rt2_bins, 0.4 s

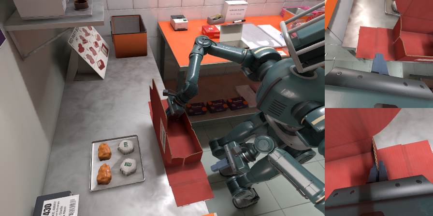R 574 -122 837, 55 -3 -83, 1 -100 4, 4. L 446 217 884, 69 -8 -72, -12 -99 0, 0. Base. Camera 745 532 1588, -17 -68 -71, -98 21 3

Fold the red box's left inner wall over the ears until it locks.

0 132 129 131 130 120 129 241 113 158 75 129 127 109 255 128 128 128
